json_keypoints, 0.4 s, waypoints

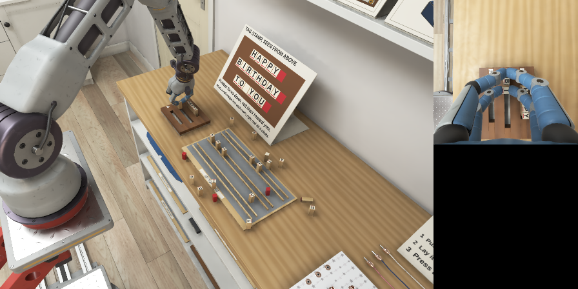R 707 373 71, 0 43 -90, 100 0 0, 0, tips 18 -3 146, 18 7 146, -18 11 147, -18 -12 147. Base. Camera 294 -554 834, 38 59 -72, 85 -53 1
{"arm": {"points": [707.3, 321.0, 178.7, 696.9, 373.0, 70.5, 716.9, 373.0, 70.5], "thumb": [18.4, -3.5, 145.9], "index": [18.4, 6.9, 145.9], "middle": [-18.4, 11.1, 146.5], "ring": [-18.4, -12.2, 146.7]}, "base": [0.0, 0.0, 0.000]}

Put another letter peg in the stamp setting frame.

{"arm": {"points": [708.4, 321.2, 176.8, 698.3, 373.3, 68.7, 718.4, 373.4, 68.8], "thumb": [18.4, 9.1, 139.1], "index": [18.4, -11.4, 135.9], "middle": [-18.4, -9.8, 136.0], "ring": [-18.4, 9.2, 136.2]}, "base": [0.0, 0.4, 0.000]}
